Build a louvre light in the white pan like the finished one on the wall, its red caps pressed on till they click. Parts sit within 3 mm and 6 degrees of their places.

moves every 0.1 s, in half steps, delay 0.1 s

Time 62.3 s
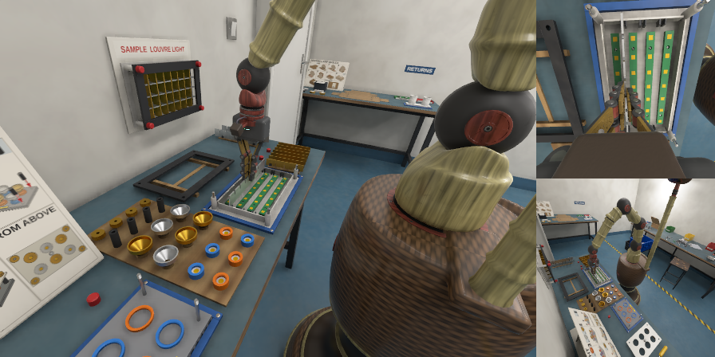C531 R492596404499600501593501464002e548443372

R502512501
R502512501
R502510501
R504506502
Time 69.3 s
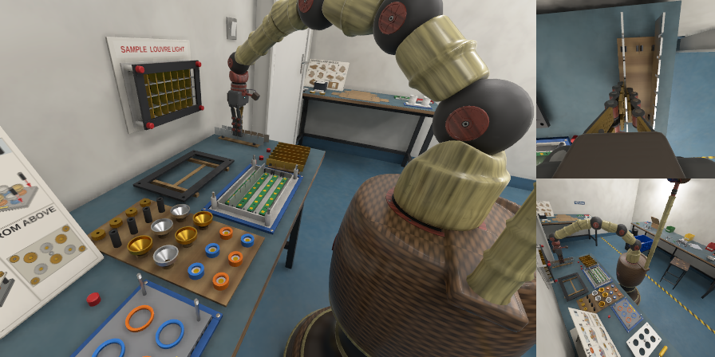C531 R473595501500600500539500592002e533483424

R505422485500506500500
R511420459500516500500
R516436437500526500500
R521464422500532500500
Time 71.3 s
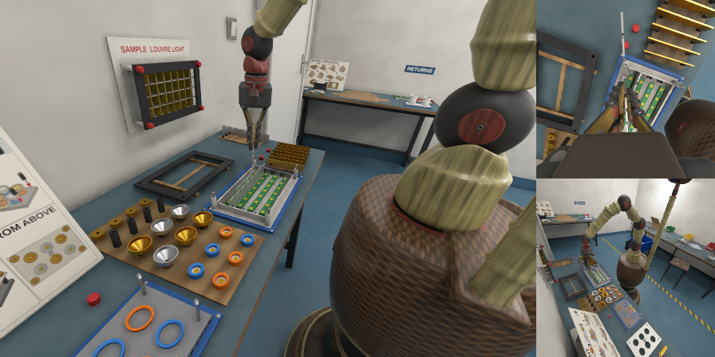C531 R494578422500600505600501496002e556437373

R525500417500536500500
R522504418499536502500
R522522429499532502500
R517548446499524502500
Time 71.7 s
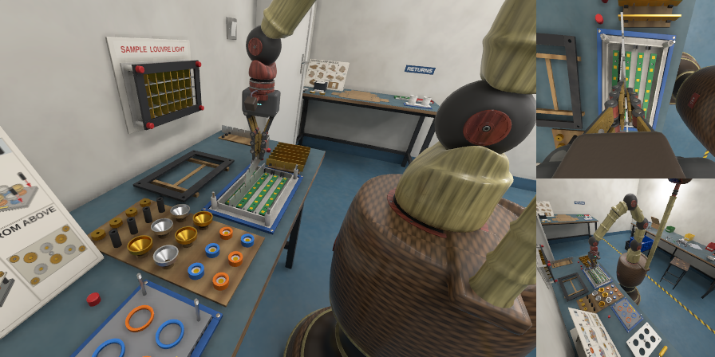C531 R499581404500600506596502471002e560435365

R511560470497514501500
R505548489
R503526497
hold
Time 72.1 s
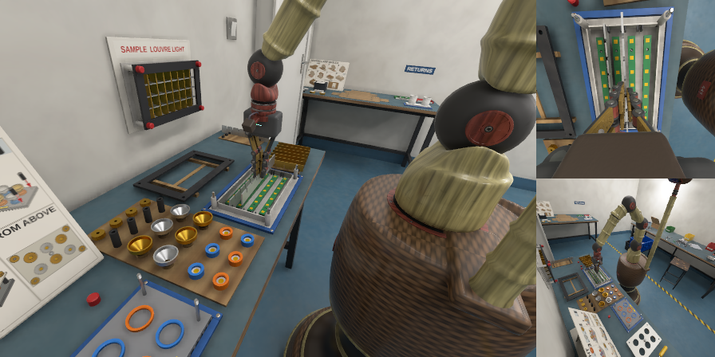C531 R500592400501600505594501465002e555439367

hold
hold
R501498503500502500500
R501498503
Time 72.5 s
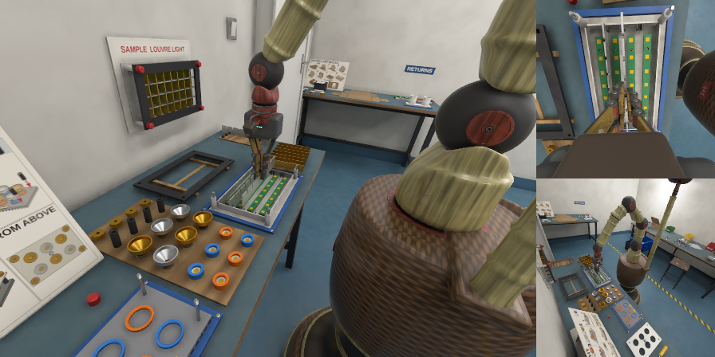C531 R500592400500600505593502464002e555439367

R502496501500500500500
R502500501
R501506503
R501510503
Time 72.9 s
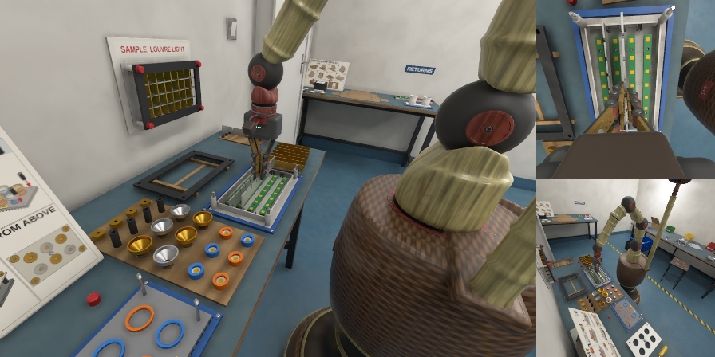C531 R500593400500600505593501464002e554439367

R501512503
R502508501
R502502496
R502500496499500502500
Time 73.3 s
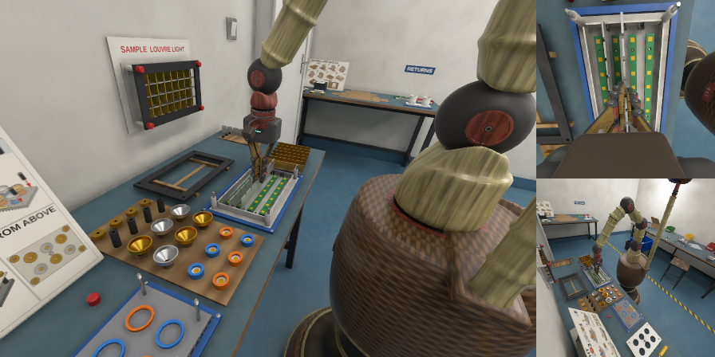C531 R500595400500600505594501465002e553440368

R501502498497500503500
R502504501495500502500
R502504501495500502500
R502506501495500502500
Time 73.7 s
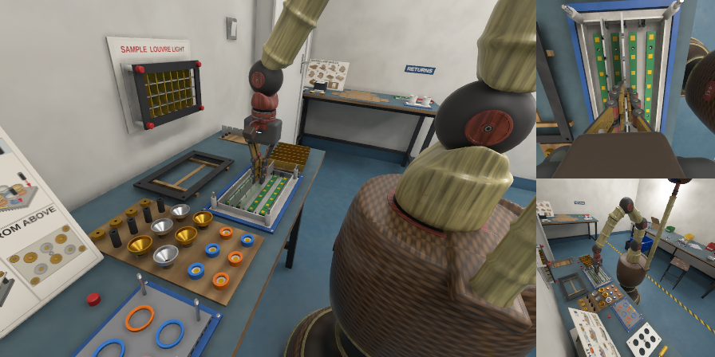C531 R500596400499600502593501465002e552441370

R502510501
R502512501
R502512501
R504508502
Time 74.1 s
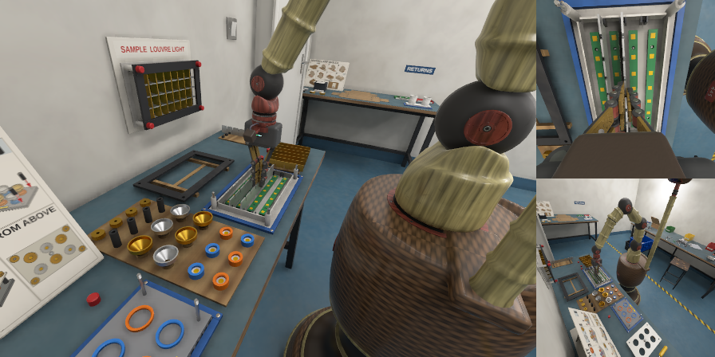C531 R500599400499600500593501465002e551443371

hold
hold
R502500501500500500510
R502500501500500500507
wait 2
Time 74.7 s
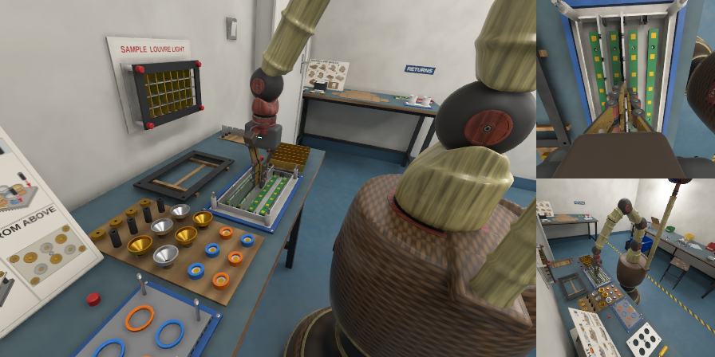C531 R500600401499600500594501465004e550443372

hold
hold
R503494499
R503482499
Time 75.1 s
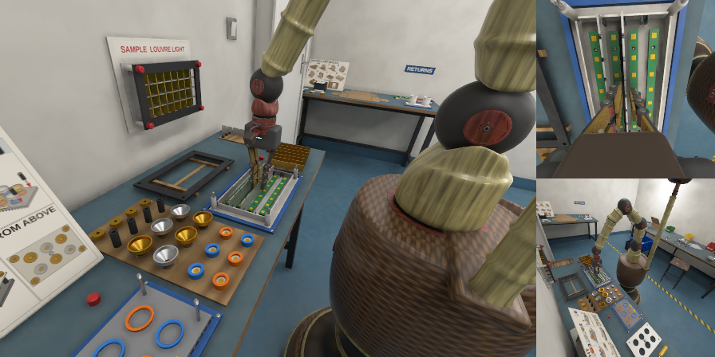C531 R500600401499600500594501465013e550443372

R502466501
R501442507500498500500
R501428518500494500500
R495436548500482500500
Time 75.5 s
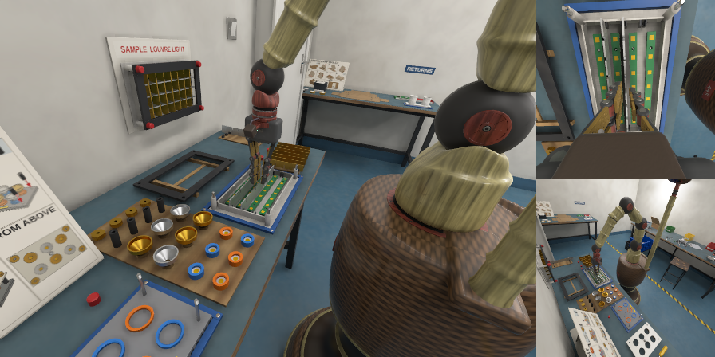C531 R500591401498600501594502466013e557438368

R486456577500472500500
R483478595501466498500
R484492598501462498500
R485498596500462500500
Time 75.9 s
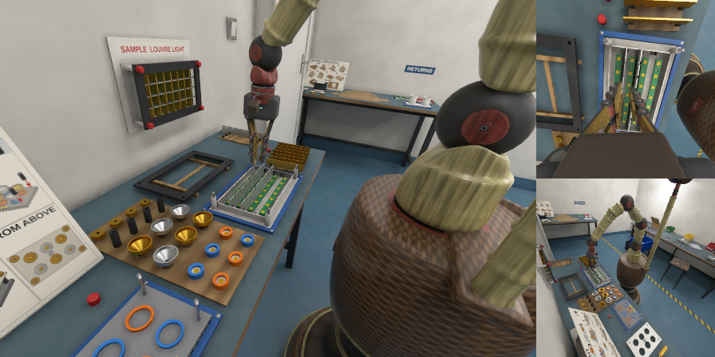C531 R497583418499600500599501487013e555439376

R485498596502462501500
R485498596502462501500
R485496596502464501500
R485498596503464499500
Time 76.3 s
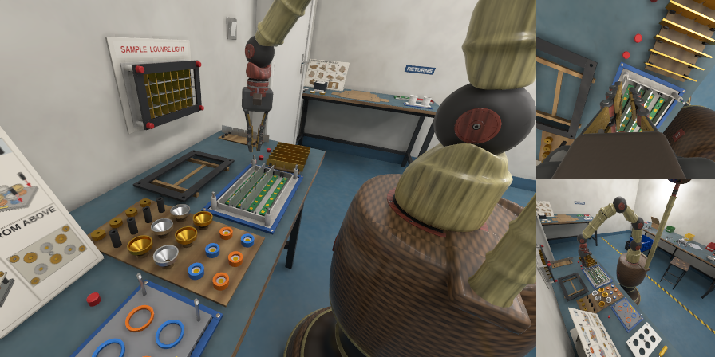C531 R493583439499600499599501515013e550445388

R483498595503462499500
R483498595502462501500
R485496596502462501500
R485496594502462501500
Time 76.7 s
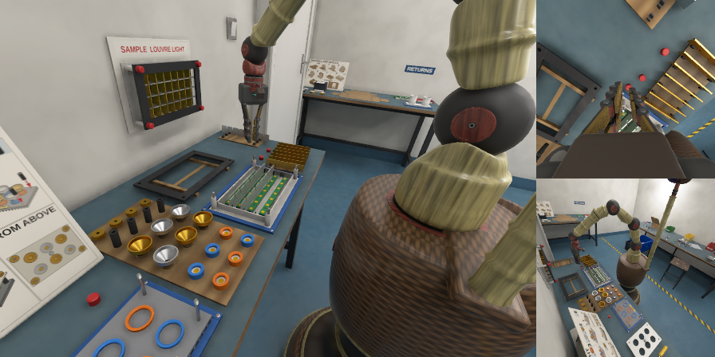C531 R489584460499600499591501542013e546453400

R484496593504464502500
R483498595504464502500
R483498595502462501500
R483498595502462501500
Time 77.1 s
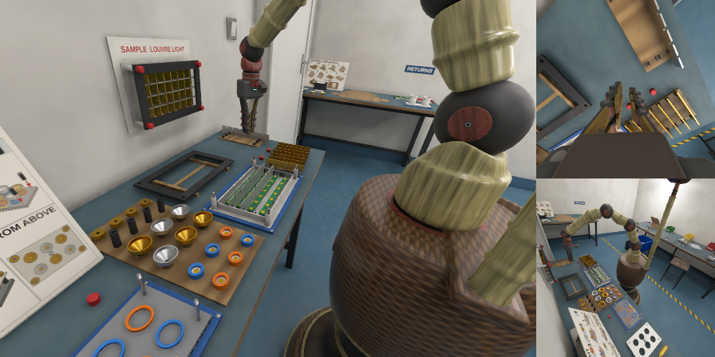C531 R485583481499600500576501565013e542463412

R484496593502464501500
R484496593502464501500
R483498591504464502500
R486512583504466502500
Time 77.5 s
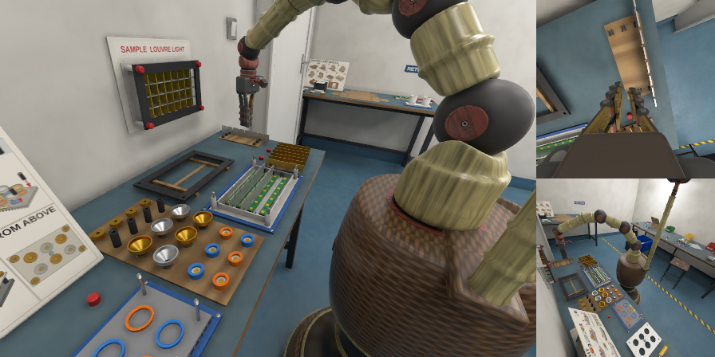C531 R481583502499600499555501584013e538477425

R488524569502472501500
R491530540502482501500
R496528514
R501512498
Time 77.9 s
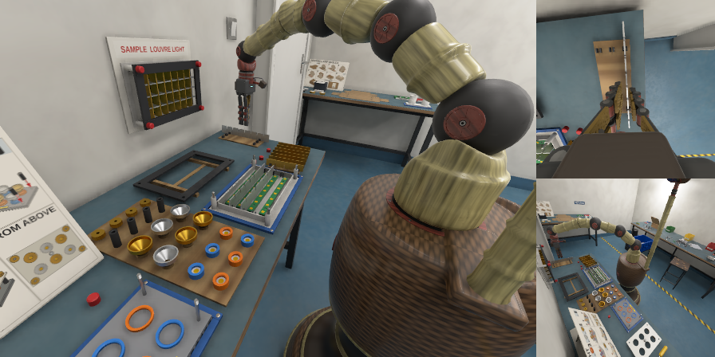C531 R478590515499600499539501592013e536490432

R502500496
hold
hold
hold
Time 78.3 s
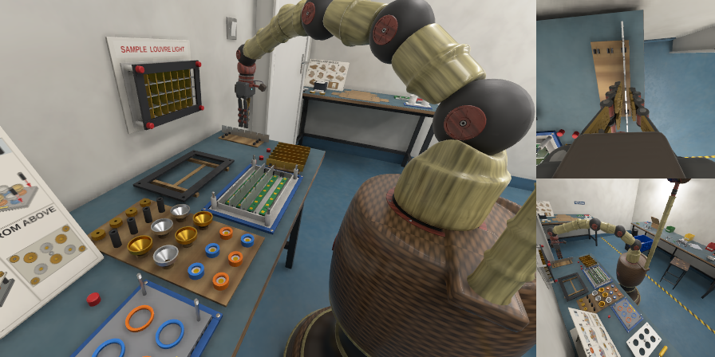C531 R478591515499600500539501592013e536490432

R502496496
R502496494
R501494492
hold
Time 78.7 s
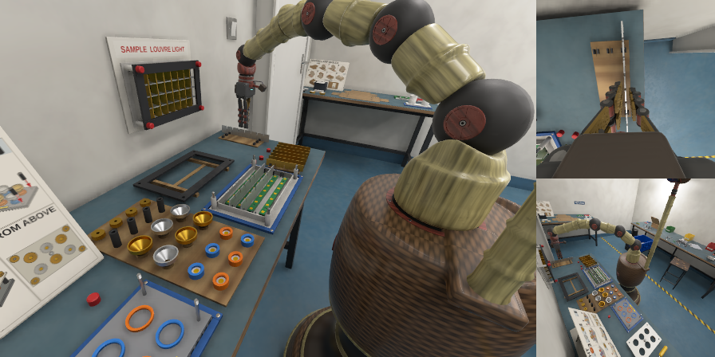C531 R478591515499600500539500592013e536490431

hold
hold
R502504496
R503512497501498498500
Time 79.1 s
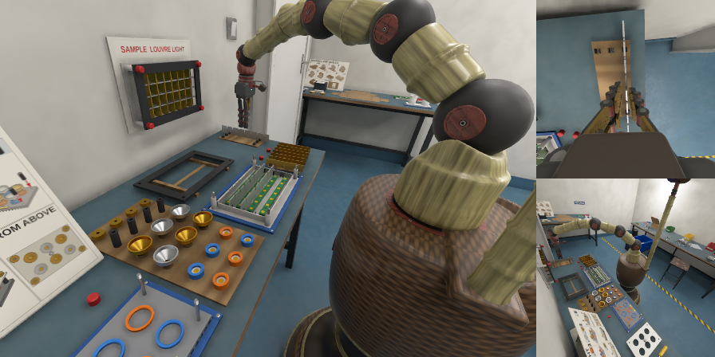C531 R478591515499600500539500592013e536490431

R503522497
R501526498
R502526496
R502518496
